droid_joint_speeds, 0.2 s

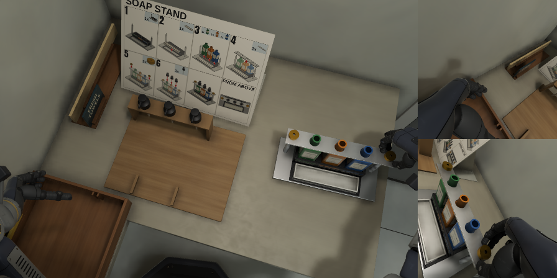R joints 66 58 -50 49 72 -76 -63, 523 -513 144, -1 -1 -100, 87 50 -1, 29, tips 15 25 124, 23 69 125, 6 69 126, -10 40 66, -22 40 58. L joints 39 -8 6 134 22 -98 44, 340 302 198, 36 -56 -75, -44 -81 39, 96, tips 15 12 123, 21 -106 124, 4 -106 125, -13 -107 122, -28 -104 102. Torso joints 670. Base. Camera 173 -94 1072, 35 5 -94, 11 -99 -1

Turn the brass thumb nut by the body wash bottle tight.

[-0.12, 0.13, 0.05, -0.30, 0.17, -0.19, -0.50, 0.79, -0.001, 0.010, 0.001, 0.002, -0.010, 0.000, 0.003, -0.015, -0.002, 0.000, 0.000, 0.000, 0.004, -0.001, 0.008, 0.01, -0.01, 0.01, 0.01, 0.01, 0.00, -0.01, 0.00, 0.000, 0.000, 0.000, 0.000, 0.000, 0.000, 0.000, 0.000, 0.000, 0.000, 0.000, 0.000, 0.000, 0.000, 0.000, 0.000, 0.000, 0.000, 0.00]
